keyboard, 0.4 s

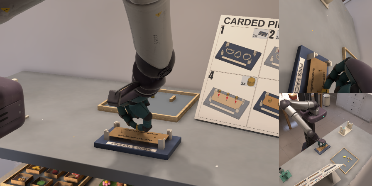R -1 389 923, 27 94 23, -66 1 75, 1, tips 18 34 106, 19 56 108, 6 45 64, -10 43 57, -22 42 52. Base. Camera 426, 0 31 95, 100 0 0

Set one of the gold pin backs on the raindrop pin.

> f5 w1 x1
